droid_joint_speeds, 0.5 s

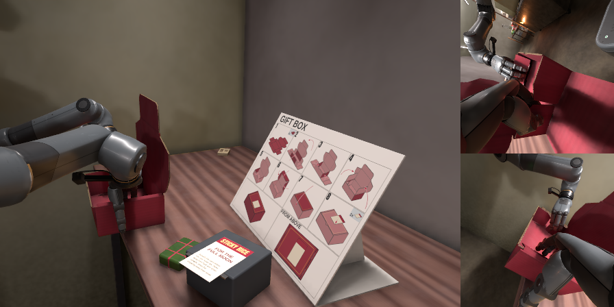R joints 47 58 -56 104 93 -50 -36, 550 -93 44, 1 7 -100, 20 98 7, 91, tips 17 -6 123, 29 101 125, 6 101 124, -18 102 121. L joints 27 24 -11 92 66 -82 -93, 620 136 43, 47 -15 -87, 31 95 0, 0, tips 15 -39 123, 24 -54 125, 6 -51 124, -13 -47 120. Torso joints 609. Base. Camera 402 -856 429, 49 82 -29, 86 -51 2

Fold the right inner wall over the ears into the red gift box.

[-0.24, 0.22, -0.04, 0.55, -0.99, 0.28, 1.37, 0.00, 0.000, -0.003, -0.001, 0.000, 0.002, -0.001, 0.000, 0.002, 0.002, 0.000, 0.000, 0.002, 0.00, 0.00, 0.00, 0.00, 0.00, 0.00, 0.00, 1.00, 0.000, 0.000, 0.000, 0.000, 0.000, 0.000, 0.000, 0.000, 0.000, 0.000, 0.000, 0.000, 0.000, 0.000, 0.000, -0.002]
